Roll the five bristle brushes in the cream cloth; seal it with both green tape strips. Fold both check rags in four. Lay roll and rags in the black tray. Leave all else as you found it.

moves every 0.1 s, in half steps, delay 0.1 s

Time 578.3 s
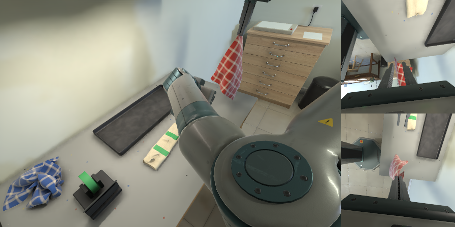C542 R573558436494600506421491561002e625504501 L535603387547564561421500561030e525542265

hold
hold
hold
hold
hold
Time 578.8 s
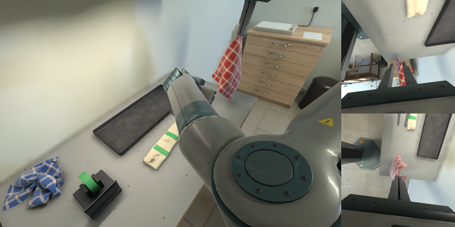C542 R573558436494600506421491561002e625504501 L535603387547564561421500561030e525542265

hold
hold
hold
hold
hold
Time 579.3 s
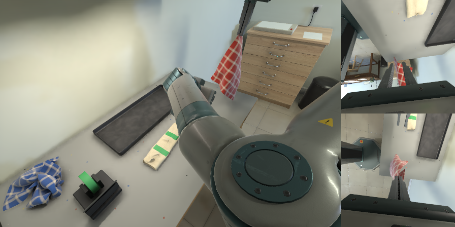C542 R573558436494600506421491561002e625504501 L535603387547564561421500561030e525542265

hold
hold
hold
hold
hold
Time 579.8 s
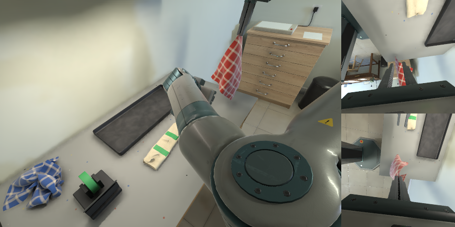C542 R573558436494600506421491561002e625504501 L535603387547564561421500561030e525542265

hold
hold
hold
hold
hold
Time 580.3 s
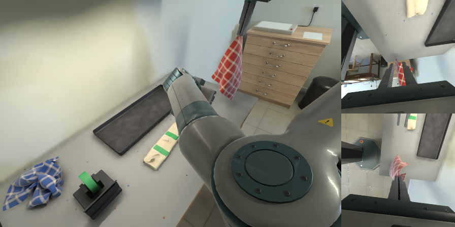C542 R573558436494600506421491561002e625504501 L535603387547564561421500561030e525542265

hold
hold
hold
hold
hold
